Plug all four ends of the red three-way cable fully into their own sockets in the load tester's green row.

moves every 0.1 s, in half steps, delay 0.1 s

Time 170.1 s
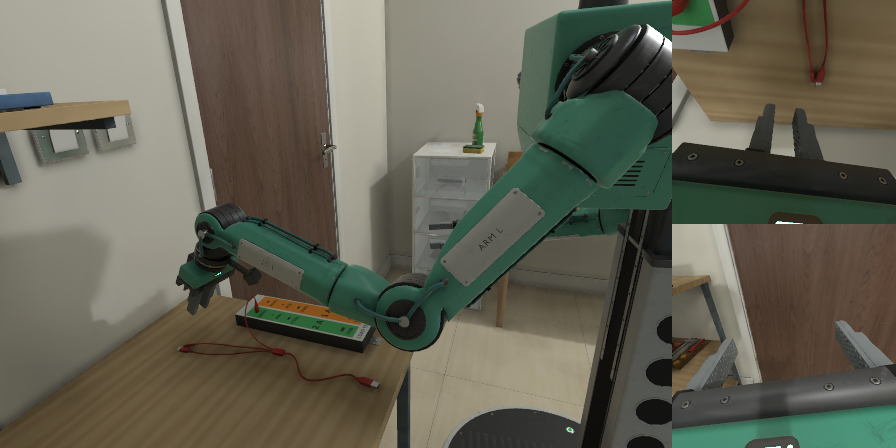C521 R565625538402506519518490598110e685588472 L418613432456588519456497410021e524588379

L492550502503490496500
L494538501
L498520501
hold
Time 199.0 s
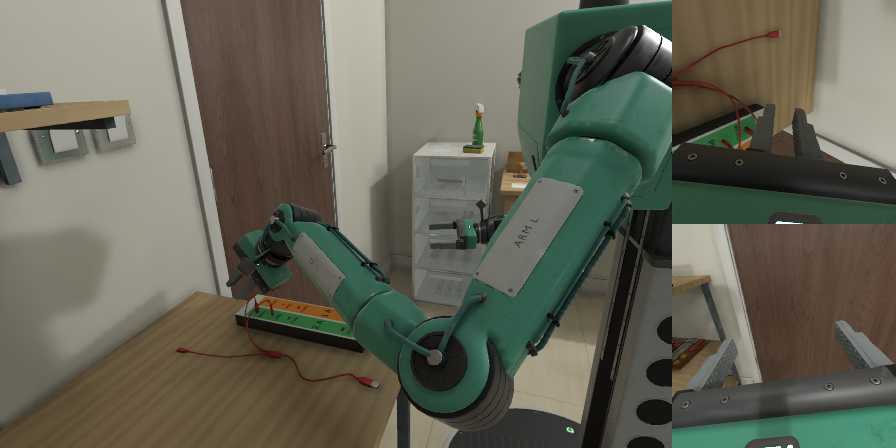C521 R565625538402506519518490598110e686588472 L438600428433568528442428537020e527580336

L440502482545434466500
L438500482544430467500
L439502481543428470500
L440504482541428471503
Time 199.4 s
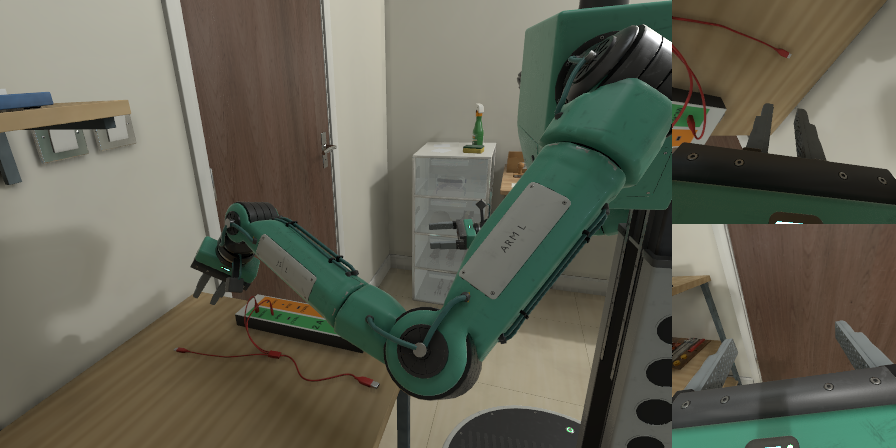C521 R565625538402506519518490598110e686588472 L424602424441577523420445476024e524584350

L447514483538426470500
L457530485537424471500
L478560489536422474500
L496580493530428477500
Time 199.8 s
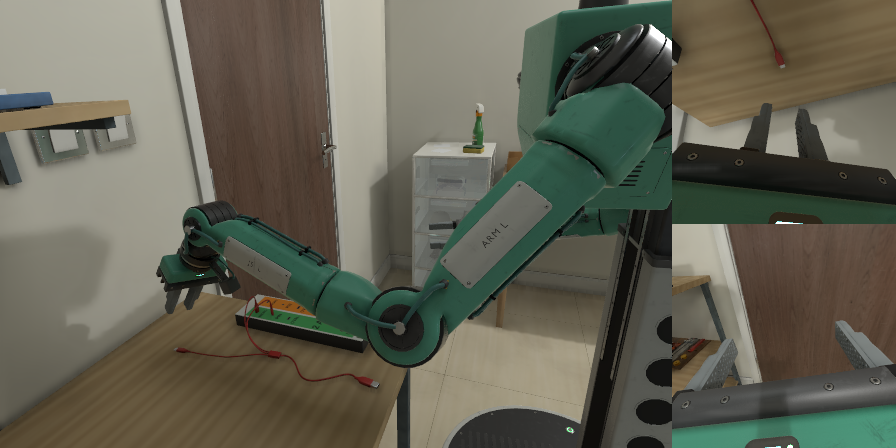C521 R565625538402506519518490598110e686588472 L413606421450585517439479424027e520583365

L504576498518450483500
L504554498508474493500
L502528499504490498500
hold
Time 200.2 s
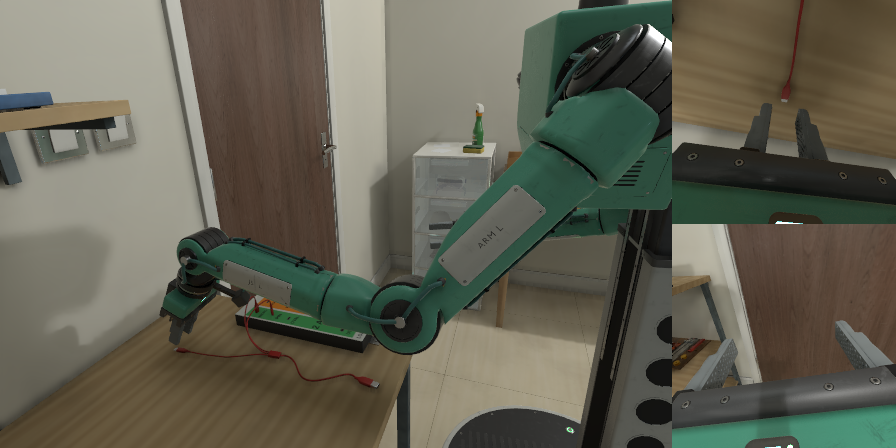C521 R565625538402506519518490598110e686588472 L412622420455589513471500404027e522586374

hold
hold
L501512497
L499528498
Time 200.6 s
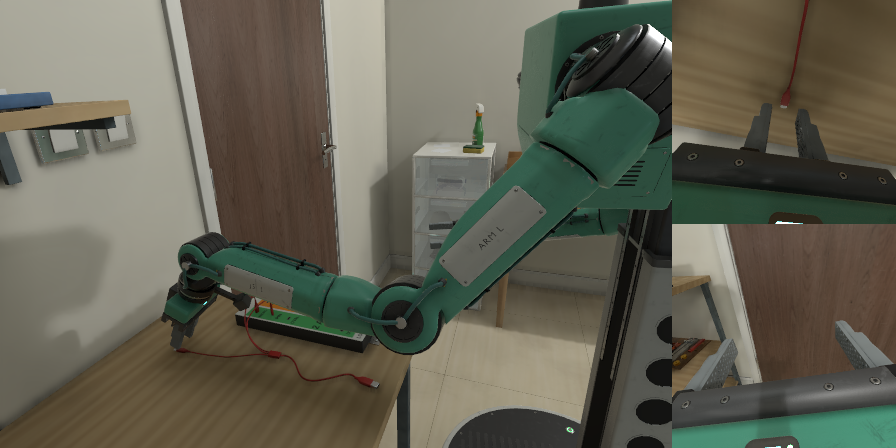C521 R565625538402506519518490598110e686588472 L412623420456589514472501404027e522586375

L500528500498500501500
L500518500
L503508501
hold
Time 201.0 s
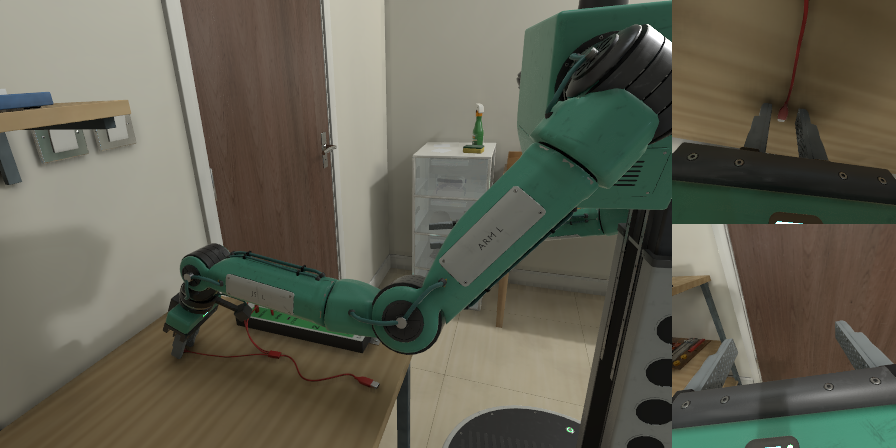C521 R565625538402506519518490598110e686588472 L412629420455589513472500404027e522587375

hold
L502500499500500500473
hold
hold
hold
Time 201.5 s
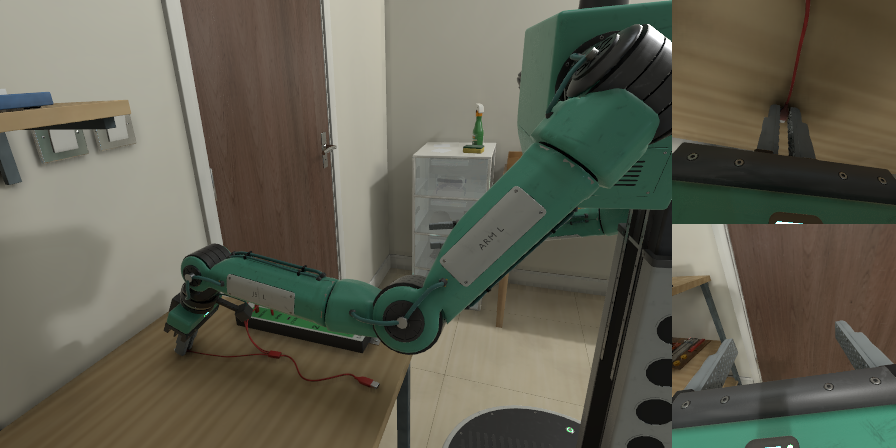C521 R565625538402506519518490598110e686588472 L412629421455588513472500404010e522587375

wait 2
L502494499
L502486499500502500500
L506466499497508504500
L512444498492518507500
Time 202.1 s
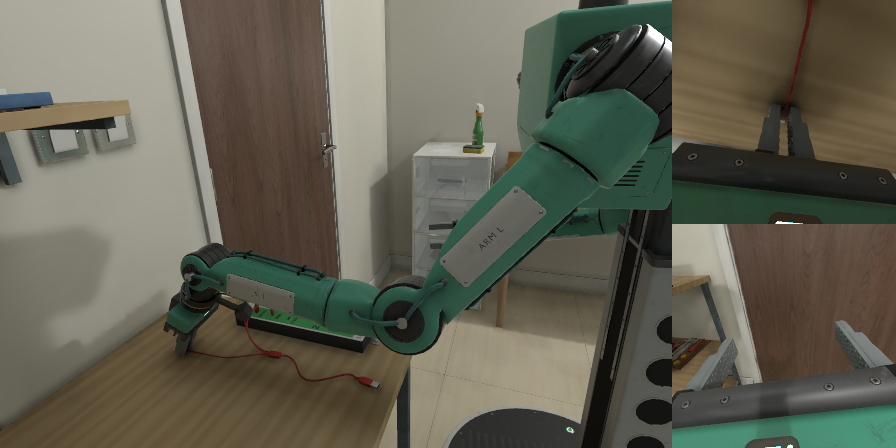C521 R565625538402506519518490598110e685588472 L412628421455589513471500404009e522587375

L520422496484538513500
L529406495478556519500
L539412497472566524500
L548430504465572528500
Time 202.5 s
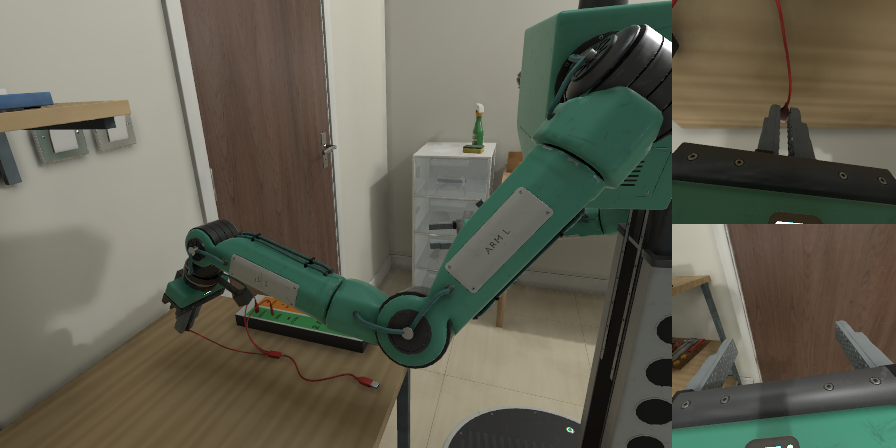C521 R565625538402506519518490598110e686588472 L416612419450585516449486415009e523587366

L554462512462574530500
L558486519460574531500
L561498519456574533500
L562498521455572534500
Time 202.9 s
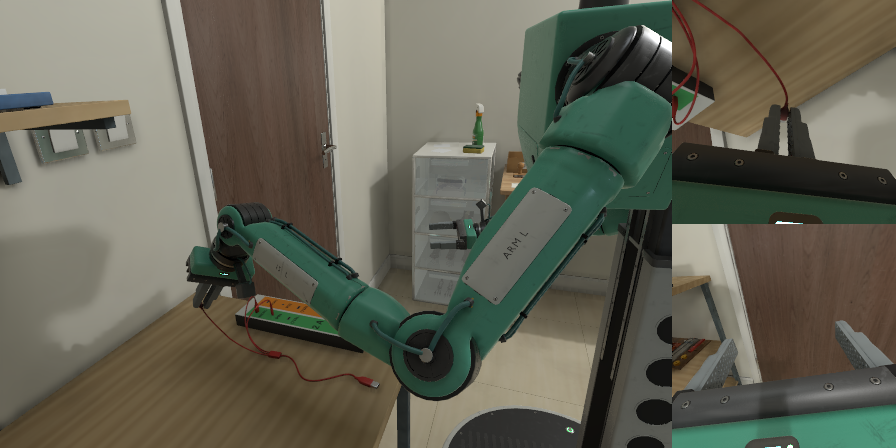C521 R565625538402506519518490598110e685588472 L426603421441578521422451461009e527586350

L561500519453570535500
L559500520452566537500
L561500519450564538500
L561498519449562539500
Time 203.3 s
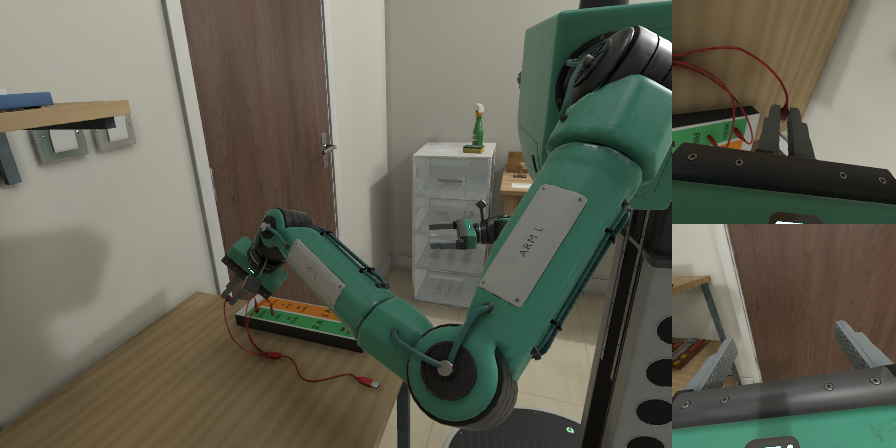C521 R565625538402506519518490598110e685588472 L439603426432569526435427523009e530582335

L560496518447560540500
L558496519445558541500
L558496519442554543500
L558496519442552543500
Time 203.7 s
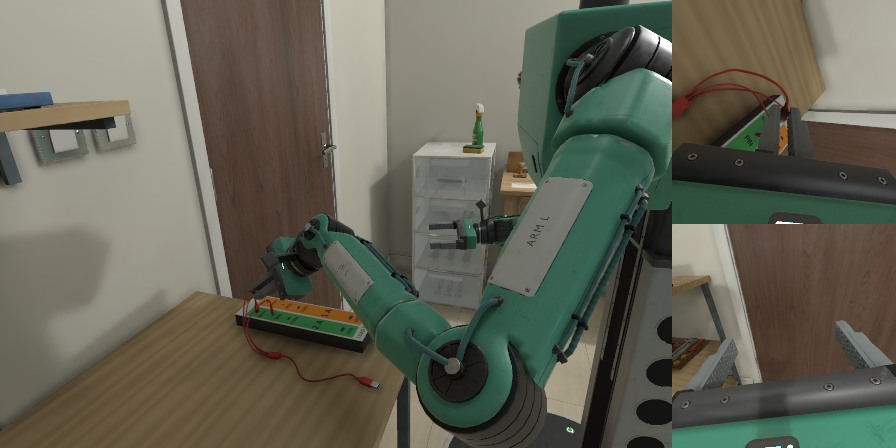C521 R565625538402506519518490598110e685588472 L452602430425558532480435573009e531576326

L555502518439548542500
L550514516441544541500
L531534511451536536500
L513554502465526528500
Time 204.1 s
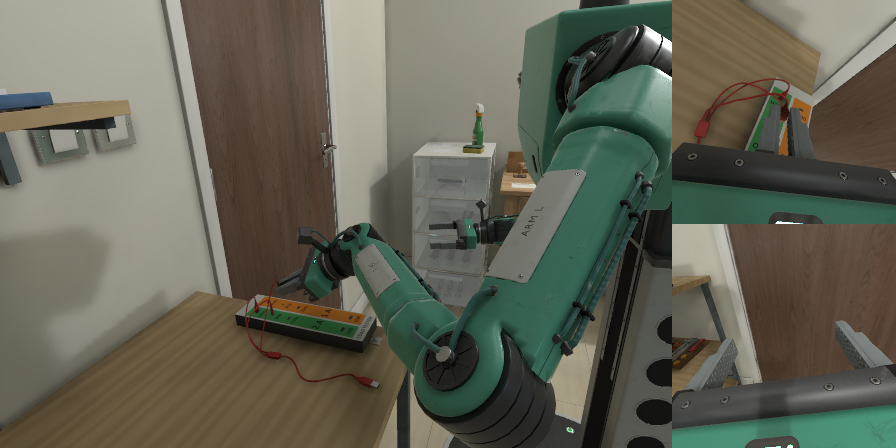C521 R565625538402506519518490598110e685588472 L464603434419547535527476593009e530573323

L503554501479514516500
L503540501490506507500
L503520501496502502500
L502504499
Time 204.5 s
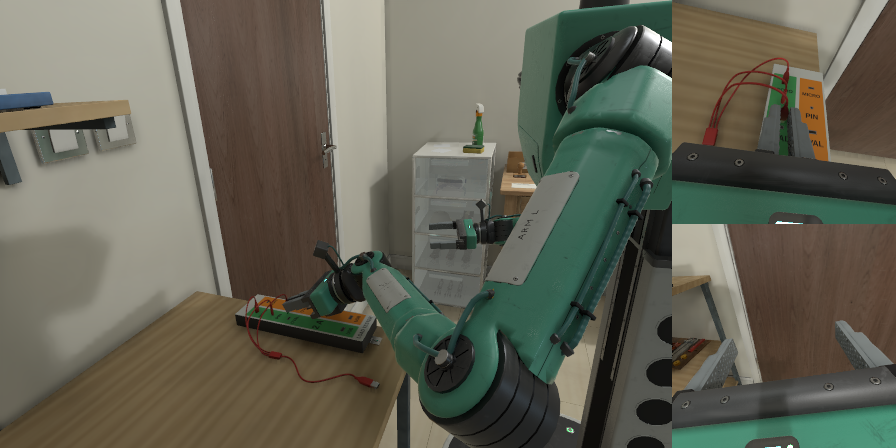C521 R565625538402506519518490598110e685588472 L466614435417542537540498591009e531575323

hold
hold
L502502499
L502506499
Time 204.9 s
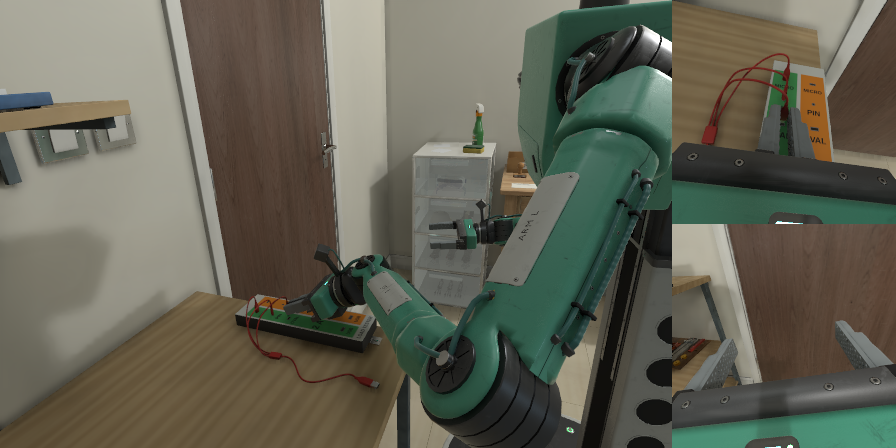C521 R565625538402506519518490598110e685588472 L466615434417542537541499591009e531575323

L502506499
L500504500
L500506500
L502508499
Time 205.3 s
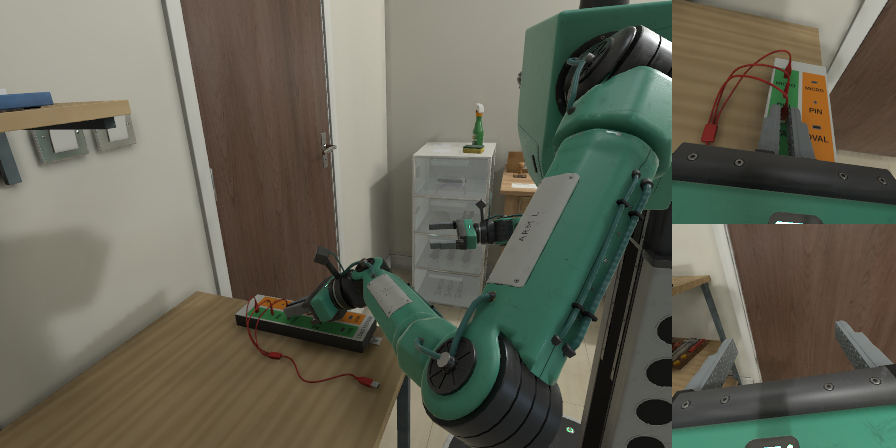C521 R565625538402506519518490598110e685588472 L466617434417542537540499591009e532575323

L502510499
L501514497
L500516500
L502518504
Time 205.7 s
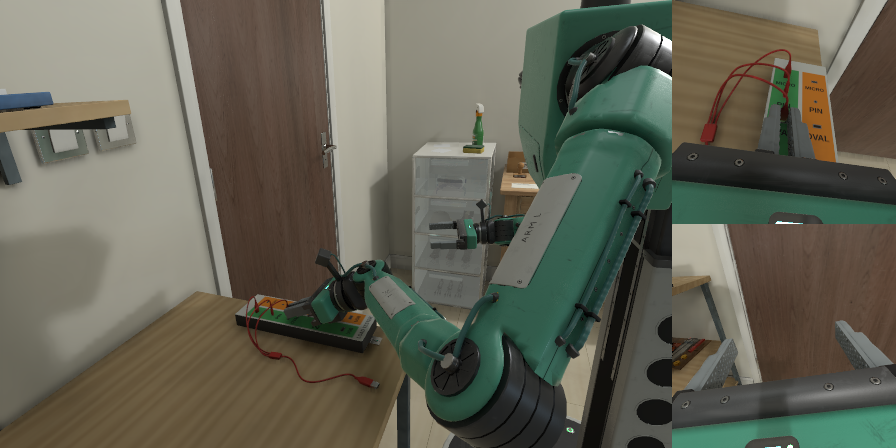C521 R565625538402506519518490598110e685588472 L466617434417540538541499591009e532576323

L501512502
hold
hold
L500510500
L500514500
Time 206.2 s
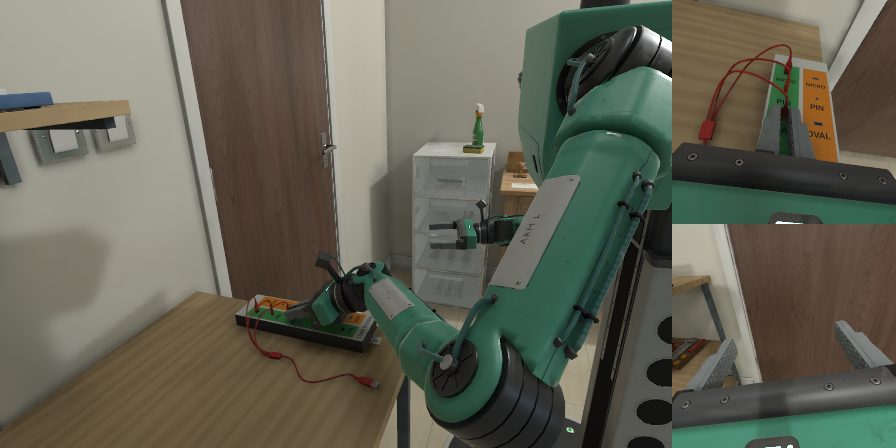C521 R565625538402506519518490598110e685588472 L466618434417541537540499591009e532576324

L502516499
hold
hold
L500512500
